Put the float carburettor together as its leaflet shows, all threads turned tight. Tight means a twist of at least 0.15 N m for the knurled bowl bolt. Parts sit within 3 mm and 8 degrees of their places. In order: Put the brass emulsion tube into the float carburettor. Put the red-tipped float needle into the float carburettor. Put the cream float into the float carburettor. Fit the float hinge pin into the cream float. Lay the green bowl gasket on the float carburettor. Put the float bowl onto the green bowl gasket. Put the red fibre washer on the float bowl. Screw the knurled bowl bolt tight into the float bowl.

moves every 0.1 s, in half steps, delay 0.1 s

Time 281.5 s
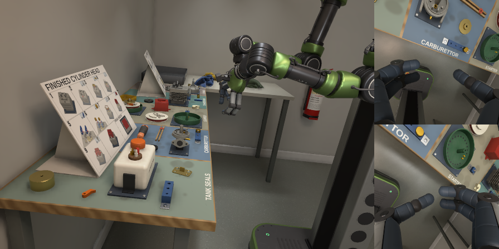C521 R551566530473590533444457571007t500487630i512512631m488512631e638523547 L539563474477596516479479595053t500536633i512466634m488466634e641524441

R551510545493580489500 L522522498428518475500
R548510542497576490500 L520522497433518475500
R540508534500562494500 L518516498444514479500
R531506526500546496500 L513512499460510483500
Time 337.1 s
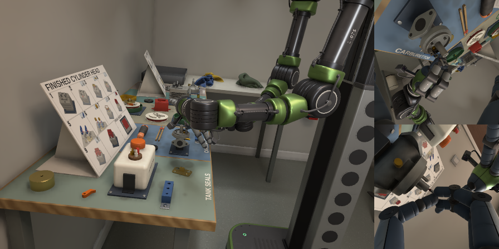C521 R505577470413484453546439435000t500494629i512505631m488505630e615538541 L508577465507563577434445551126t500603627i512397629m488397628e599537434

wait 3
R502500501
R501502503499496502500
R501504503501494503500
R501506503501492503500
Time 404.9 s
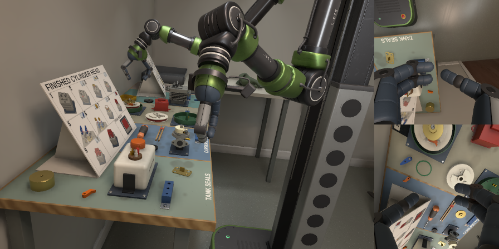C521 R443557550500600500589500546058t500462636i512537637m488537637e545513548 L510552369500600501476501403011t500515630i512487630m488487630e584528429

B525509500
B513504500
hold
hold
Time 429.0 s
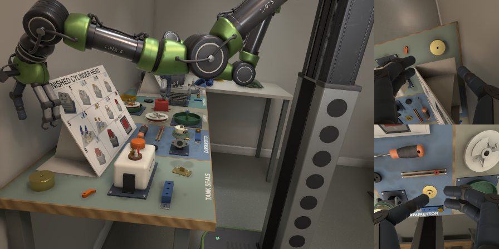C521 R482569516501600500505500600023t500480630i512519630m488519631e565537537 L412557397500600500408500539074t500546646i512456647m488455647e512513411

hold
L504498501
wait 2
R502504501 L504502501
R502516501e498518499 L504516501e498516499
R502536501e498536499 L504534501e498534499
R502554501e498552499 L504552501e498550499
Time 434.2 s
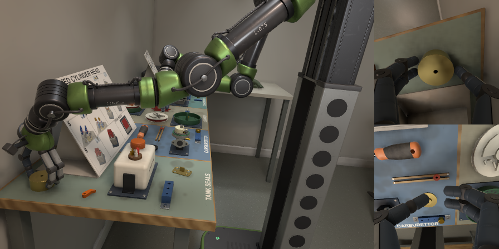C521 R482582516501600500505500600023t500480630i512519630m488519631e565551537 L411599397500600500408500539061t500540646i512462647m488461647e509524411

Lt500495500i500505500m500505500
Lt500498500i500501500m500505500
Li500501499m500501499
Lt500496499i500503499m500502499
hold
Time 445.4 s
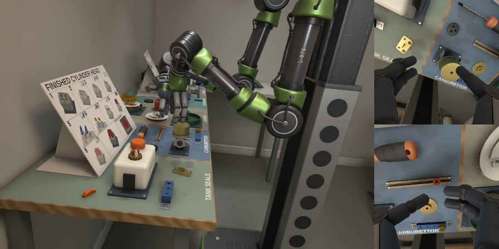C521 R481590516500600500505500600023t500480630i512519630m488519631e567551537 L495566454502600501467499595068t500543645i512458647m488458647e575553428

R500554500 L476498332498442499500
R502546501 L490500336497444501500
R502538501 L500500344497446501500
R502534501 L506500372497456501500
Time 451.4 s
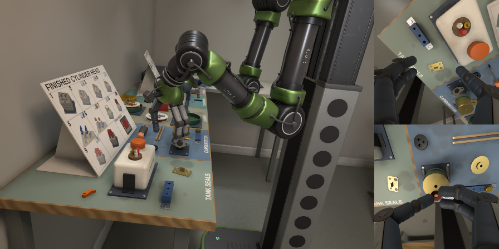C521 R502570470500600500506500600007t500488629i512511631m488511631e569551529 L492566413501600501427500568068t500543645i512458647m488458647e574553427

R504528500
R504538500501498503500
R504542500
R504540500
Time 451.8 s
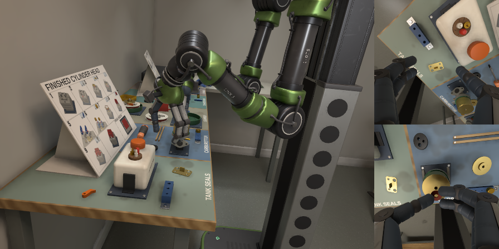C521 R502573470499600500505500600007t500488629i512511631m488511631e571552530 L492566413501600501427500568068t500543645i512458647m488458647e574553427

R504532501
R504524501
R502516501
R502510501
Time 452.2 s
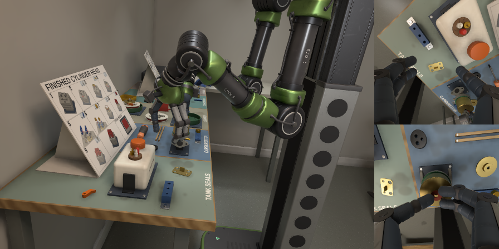C521 R502579470499600501505500600007t500488629i512511631m488511631e572552531 L492566413501600501427500568068t500543645i512458647m488458647e574553427

hold
hold
hold
Rt500502499m500498499
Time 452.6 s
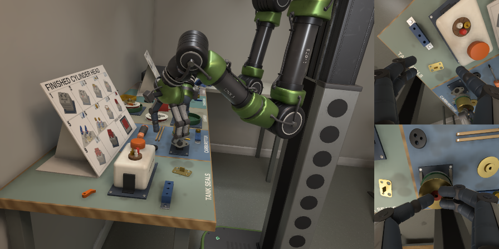C521 R502580470499600500505500600007t500488629i512511631m488511631e573552531 L492566413501600501427500568068t500543645i512458647m488458647e574553427

Rt500501500i500499500m500499500
Rt500499500i500501500m500501500
Rt500498500i500502500m500503500
Rt500496500i500504500m500504500
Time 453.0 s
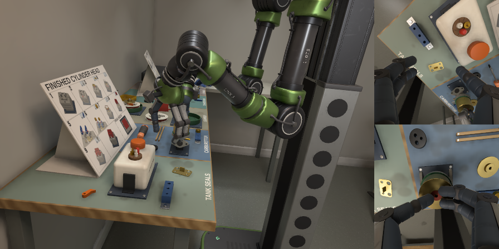C521 R502580470499600500505500600007t500487629i512511631m488511631e573552531 L492566413501600501427500568068t500543645i512458647m488458647e574553427

Rt500495500i500505500m500505500
Rt500497500m500504500
Rm500504500
Rm500502500
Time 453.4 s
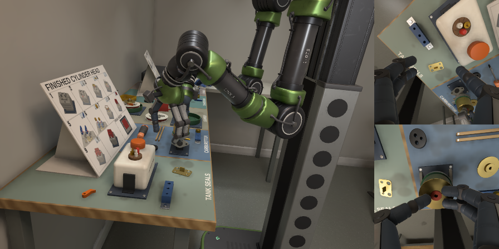C521 R502580470499600500505500600016t500483629i512516631m488515631e573552531 L492566413501600501427500568068t500543645i512458647m488458647e574553427

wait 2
R502494501
R502488501
R502472501i500501500
R502456501
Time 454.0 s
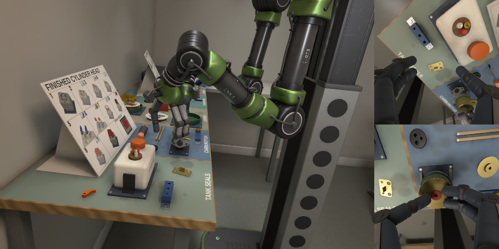C521 R502580470499600500505500600017t500483629i512517631m488517631e573552531 L492566413501600501427500568068t500543645i512458647m488458647e574553427

R501438503t500499501
R501428503
R501434503
R504448501
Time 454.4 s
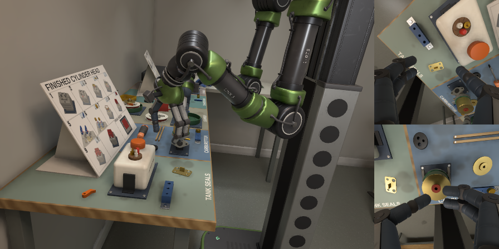C521 R502572470498600500505500600018t500482629i512517631m488517631e570552530 L492566413501600501427500568068t500543645i512458647m488458647e574553427

R504468501
hold
hold
hold
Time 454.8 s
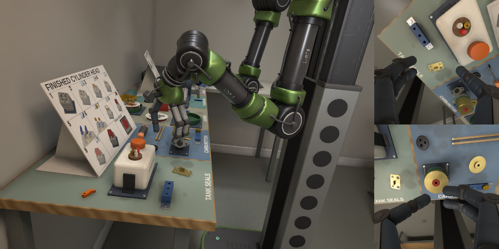C521 R502566470499600500505500600019t500482630i512518631m488517631e568551528 L492566413501600501427500568068t500543645i512458647m488458647e574553427

hold
R501498503
R502490501e500492500 L502490501e498492499
R502476501e500478500 L502476501e498478499
R502458501e500460500 L502458501e498460499
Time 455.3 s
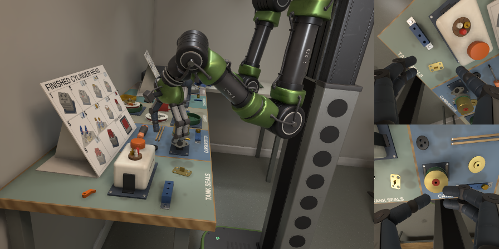C521 R502565470499600500505500600019t500482630i512518631m488517631e568551528 L492566413501600501427500568068t500543645i512458647m488458647e574553427

R502442501e498448499 L502440501e496448499
R501430503e494440498 L502430501e493442497
R503428503e495440496 L501428503e493440497
R501432503e496440499 L501432503e496440499
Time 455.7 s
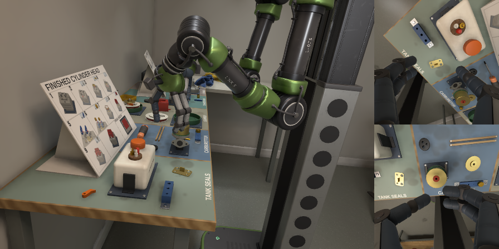C521 R502556470499600500505500600019t500482630i512518631m488517631e567544528 L492557413501600501427500568068t500543645i512458647m488458647e573546427

R502436501e498440499 L501436503e498440499
R502438501e500440500 L502438501e500440500
R504442501e502440501 L502440501e502440501
R504440501e502440501 L502440501e500440500
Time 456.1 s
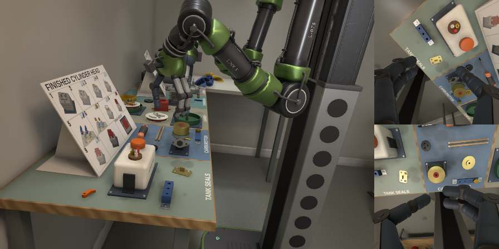C521 R502546470499600500505500600019t500482630i512518631m488517631e567535528 L492547413501600501427500568068t500543645i512458647m488458647e573537427

R504446501e504440501 L504446501e504440501
R502456501e505446504 L504456501e507444503
hold
hold
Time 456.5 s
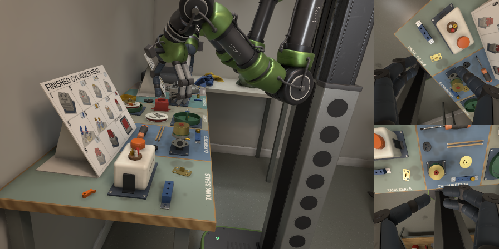C521 R502539470499600500505500600019t500482630i512518631m488517631e567526528 L492539413501600501427500568068t500543645i512458647m488458647e573528427

hold
hold
hold
B497496500
B489488501
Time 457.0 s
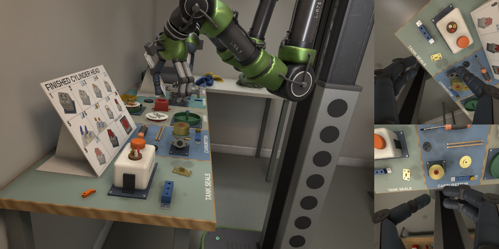C521 R502538470499600500505500600019t500482630i512518631m488517631e568523528 L492539413501600501427500568068t500543645i512458647m488458647e574525427

B478476503
B468465504
B463458504
B462457503
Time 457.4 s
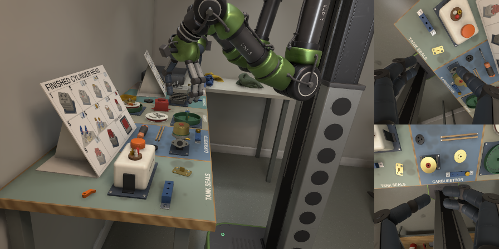C521 R512538478499600501504499600019t500482630i512518631m488517631e576524536 L502539421502600502426500568068t500543645i512458647m488458647e583525435

B465461503
B472470503
B483481502
hold
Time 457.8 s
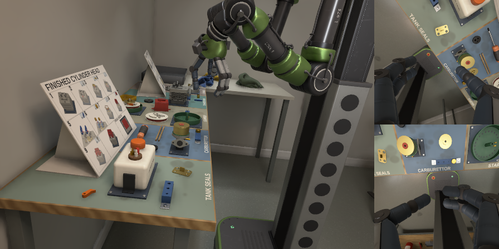C521 R529537494498600500503500600019t500482630i512518631m488517631e591523551 L519537437501600501426500567068t500543645i512458647m488458647e599525450

hold
hold
hold
hold
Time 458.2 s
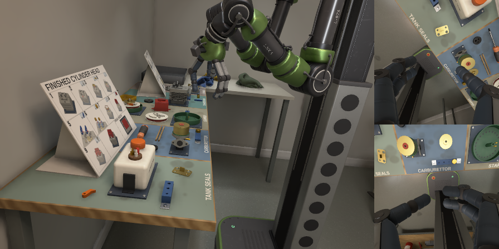C521 R527538492499600501503499600019t500482630i512518631m488517631e592523552 L517539435502600501426500567068t500543645i512458647m488458647e600525452

hold
Rt500499501m500501501 L506496507 B500500500
Rt500490509i500509508m500509508
Rt500471517i500528516m500528516
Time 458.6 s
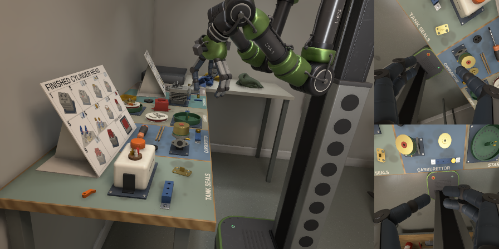C521 R528538494498600500503500600020t500481630i512518631m488518632e592524552 L519538436501600501426500567068t500543645i512458647m488458647e600525452

Rt500457516i500543516m500543516
R500500500t500458507i500546507m500546507
L506496502
Rt500484497i500515497m500515497
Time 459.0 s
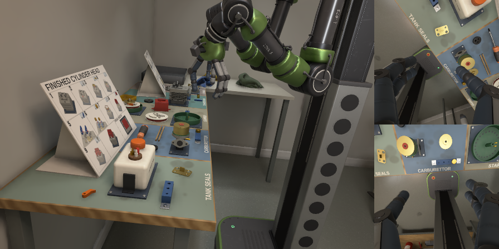C521 R527538493499600501503500600112t500436648i512565649m488565649e592523552 L517539435501600501426500567068t500543645i512458647m488458647e600525451

hold
hold
R499502502500490500500t500501500i500499500m500499500 L501502496499510504500
R500504504499478502500t500505502i500497502m500496502 L504504491497524507500
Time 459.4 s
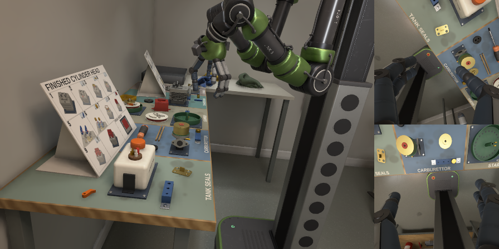C521 R527538493499600500503500600126t500425645i512573646m488573646e592523552 L518538436501600501426500567068t500543645i512458647m488458647e600525451

R500510511496458505500t500504500i500496500m500496500 L507508483493546517500
R500514515494440509500t500502501i500498501m500498501 L510510476488564523500
R501520520491424516500t500502501i500498501m500498501 L512514470480578533500
R501522520490414524500t500503499i500497499m500497499 L513516468473584541500
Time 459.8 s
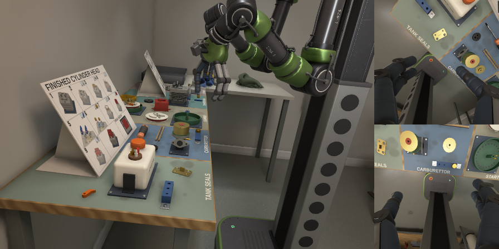C521 R527540494496600498481501598124t500429646i512570647m488570647e592523553 L518540433493600498444498583068t500543645i512458647m488458647e601525452

R503524520488410534500t500502499i500498499m500498499 L513516468466584547500
R502524522487410542500t500505499i500492499m500495499 L512516470459582548500
R502524522486412550500i500497499 L512516470452580545500
R502526522488412558500t500504500i500496500m500493500 L512516470443578540500
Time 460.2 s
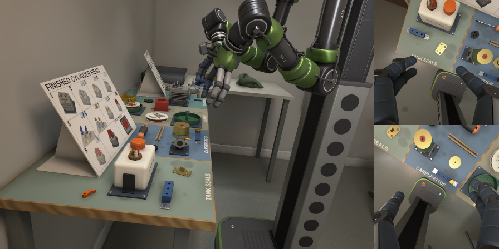C521 R526543497482597487438499579114t500434646i512564647m488565647e594524555 L519543427467594489484506599068t500543645i512458647m488458647e607525455

R502526522494414562500t500504500i500496500m500496500 L511518468437578533500
R502526522500416565500t500504500m500496500 L512518466433578523500
R501526520509418564500t500504500i500496500m500496500 L510518465429578510500
R501524520516420562500t500507500i500496500 L509518462426576501500
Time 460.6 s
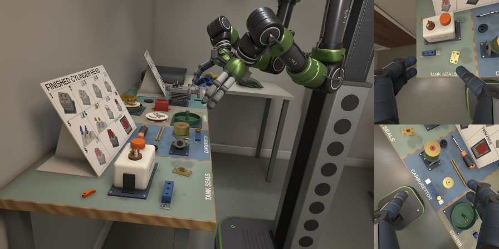C521 R526548500461587471414476545104t500439646i512560647m488560647e603525560 L520545422445581479520537590068t500543645i512458647m488458647e615524461

R499524519524422557500t500504500i500496500m500496500 L509520462426576490500
R501526520530424553500t500507500i500492500m500496500 L509520462426574481500
R499524519539426548500t500504500i500496500m500496500 L509518462429574474500
R499526519542428545500t500504500i500496500m500492500 L507518460429574467500
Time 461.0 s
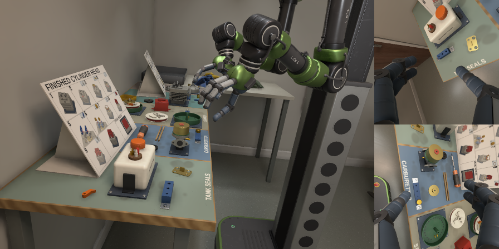C521 R525551503449577462415447504091t500446646i512553647m488555647e610525564 L521548415438574472553565555068t500543645i512458647m488458647e617523461

R497524518548428541500t500504500i500496500m500496500 L507516460434574461500
R497524518550428535500i500496500m500493500 L506516459438574456500
R497524518555428530500t500504500i500496500 L506516459445574450500
R497524518557428525500t500507500i500495500 L506516459451574444500
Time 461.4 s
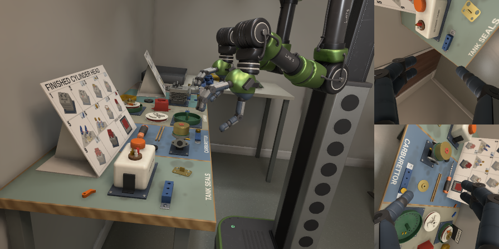C521 R524555506448576461436435460082t500450646i512549647m488548647e612525565 L522551409442576470578562505068t500543645i512458647m488458647e616524459

R498524516557426519500t500504500m500495500 L506516459462576439500
R497522518559426513500t500504500i500492500 L505514461472578435500
R495522517560424507500t500504500i500495500m500495500 L505514461484578433500
R494522515561422499500i500495500m500495500 L504512463493578432500
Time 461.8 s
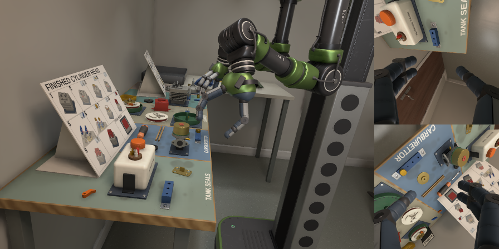C521 R523559509454582465466448422071t500455646i512543647m488543647e610525565 L523554403456586475586533461068t500543645i512458647m488458647e610525455

R494524515558418489500t500504500i500495500m500495500 L504512463501580434500
R495524513558416480500t500505500i500495500m500495500 L502512462508582436500
R495524513554414472500i500495500m500495500 L505514461510586442500
R495524513551412471500t500505500i500495500m500495500 L506514459511590451500
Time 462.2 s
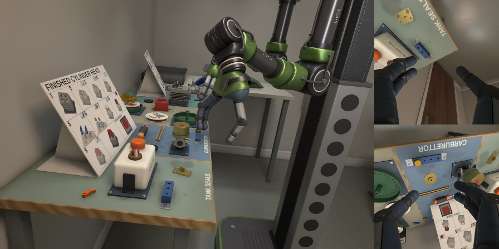C521 R522563511472593476503476403060t500461646i512538647m488538647e605525561 L523557397481598489568505427068t500543645i512458647m488458647e599525451

R495526513542410470500t500505500i500495500m500495500 L508516458509596462500
R497526514535408473500t500505500i500495500m500495500 L508516458506600474500
R497526512526408478500t500505500i500495500m500495500 L510516459503600486500
R499528513518408481500t500506500i500495500m500495500 L510516463500596494500
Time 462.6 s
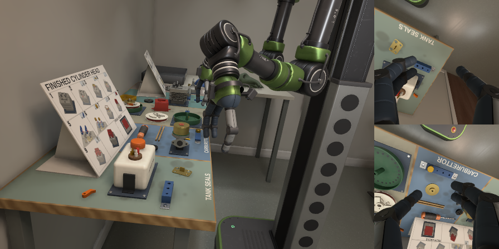C521 R522568513495599490546494411049t500466646i512532647m488532647e600525556 L524560391498600500524500403068t500543645i512458647m488458647e594525448

R499534513509408488500t500506500i500494500m500494500 L508512469499580497500
R500544511503412493500t500503500i500498500m500498500 L507510477498560499500
R500564511499426497500t500505499i500496499m500496499 L503504486497538501500
R499582508498442499500t500503500i500497500m500497500
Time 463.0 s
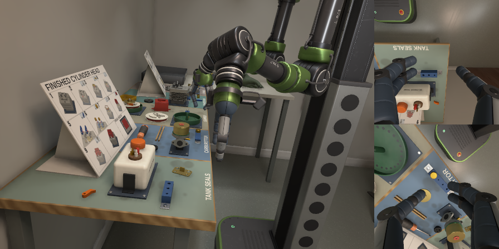C521 R522573514506600497582493442039t500472646i512527647m488527647e601525557 L525562386501600500483500401068t500543645i512458647m488458647e598525450

R500584506497462501500t500504499i500497499m500497499
R502574505t500501500i500500501m500500501
R503550503i500499500m500499500
Rt500499500
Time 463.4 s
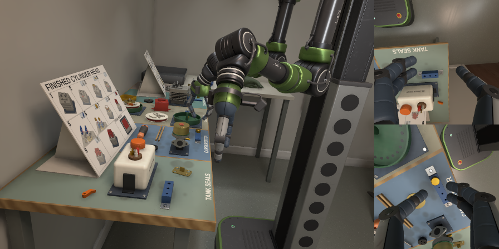C521 R521585515507600497592493461033t500475645i512525647m488525647e604525560 L525562385500600500477500403068t500543645i512458647m488458647e599525450

Ri500499500
hold
hold
hold
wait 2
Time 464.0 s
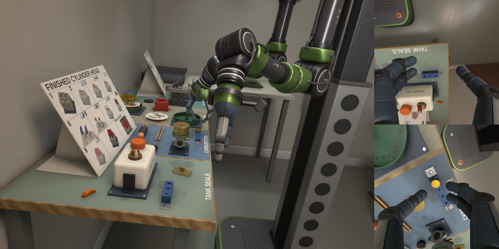C521 R522588515506600497592493461033t500474645i512524647m488524647e604525560 L525562386500600500478500403068t500543645i512458647m488458647e599525450

L503498503
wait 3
R500506500i500499500
R500514500t500504499i500497499m500497499
R500526500t500502500i500499500m500498500
R500536500502500501500t500503499i500498499m500498499
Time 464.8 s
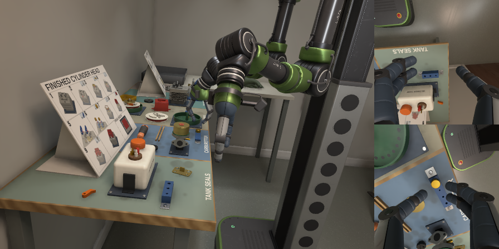C521 R521589515506600497592493461030t500476645i512523646m488523646e604525560 L525562386500600500478500403068t500543645i512458647m488458647e599525450

R500542500t500499500i500501500m500501500
R500542500t500500501i500500501m500500501
R500538500t500499501i500500501
R500532500
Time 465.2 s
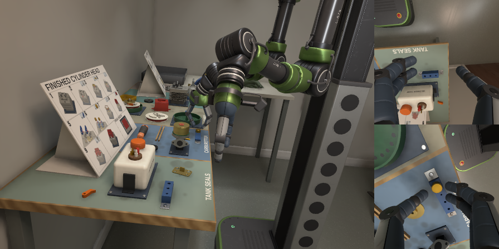C521 R521594515506600498592493461029t500476645i512523646m488523646e603525559 L525562386500600500478500403068t500543645i512458647m488458647e599525450

R502524501
R502518501
hold
hold
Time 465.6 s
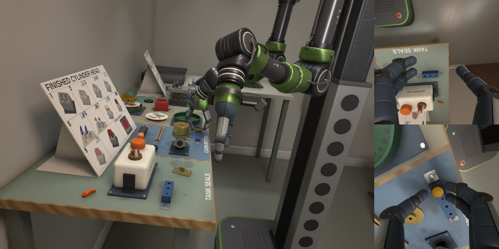C521 R521599515506600498592493461029t500476646i512522647m488522647e602525559 L525562386500600500478500403068t500543645i512458647m488458647e599525450

hold
hold
Rt500505500i500495500m500495500
Ri500494500m500494500
Rt500505500i500494500m500494500
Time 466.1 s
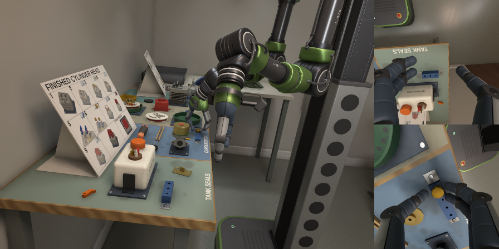C521 R521600515506600498592493461025t500478646i512520647m488520647e602525559 L525562386500600500478500403068t500543645i512458647m488458647e599525450

Rt500505500i500494500m500494500
R502496501t500502499i500498499m500497499
R502492501t500505498i500496498m500496498
R502484501t500503498
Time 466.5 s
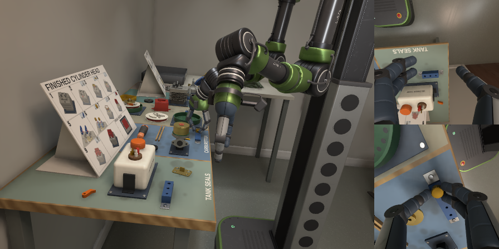C521 R521600515506600498592493461016t500483645i512516647m488515647e602525559 L525562386500600500478500403068t500543645i512458647m488458647e599525450

R502474501t500503499m500498499
R502460501
R502452501
R502454501t500504499
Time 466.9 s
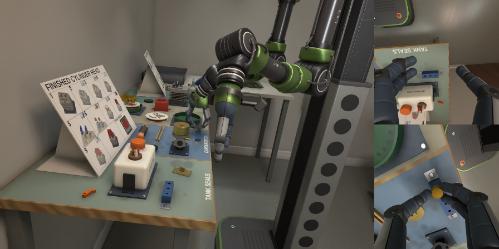C521 R521596515506600498592494461014t500483645i512515646m488514646e603525559 L525562386500600500478500403068t500543645i512458647m488458647e599525450

R502462501
R504476501
R502486501i500496499
Rm500498499
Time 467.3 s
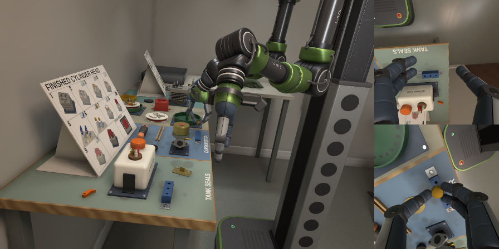C521 R521590515506600498592493461014t500484645i512515646m488514646e603525560 L525562386500600500478500403068t500543645i512458647m488458647e599525450

hold
hold
hold
R501484503t500504499m500497500
